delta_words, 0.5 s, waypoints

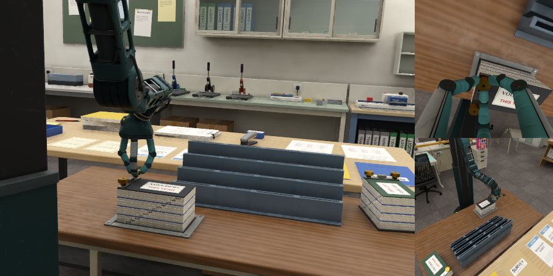R -189 330 1176, 1 100 -2, 87 -2 -48, 21, tips 0 -18 152, 16 9 152, -17 10 152. Base. Camera 461, 1 19 98, 100 -4 0

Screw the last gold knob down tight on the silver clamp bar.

R up 1 near 1 tipaway 1 cw 48 close 15t500511496i487492493m512493494 B500500500
